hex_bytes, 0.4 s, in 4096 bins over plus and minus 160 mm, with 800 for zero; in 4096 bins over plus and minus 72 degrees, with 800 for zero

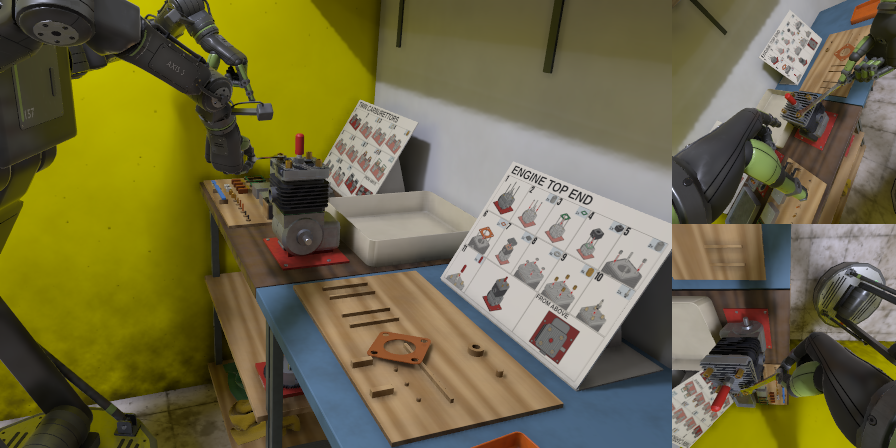R -163 296 1161, 28 28 92, -17 96 -24, 0, tips 15 45 123, 17 53 125, 7 45 63, -10 43 55, -22 42 51. L -241 203 1360, 0 100 -1, -97 0 25, 72, tips 15 12 123, 15 -105 124, 6 -44 75, -10 -40 66, -21 -39 60. Base. Camera 559, 2 35 94, 100 -4 0

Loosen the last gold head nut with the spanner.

9A07D08287D863E792FF98008008008008008008008008008008008008008008007FF7F7803800800800411800800800800800800800800800800800800800800800800800800
